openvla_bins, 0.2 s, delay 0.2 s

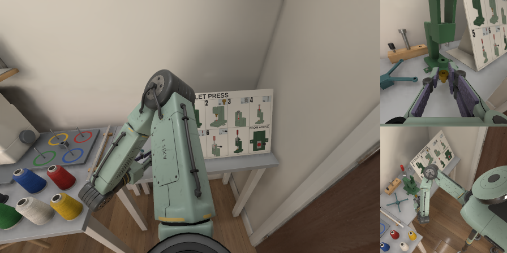R -166 120 650, 44 -32 84, 89 31 -34, 21. Base. Camera 583, 0 -75 -66

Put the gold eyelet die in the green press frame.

130 123 130 128 130 130 37 128 128 128
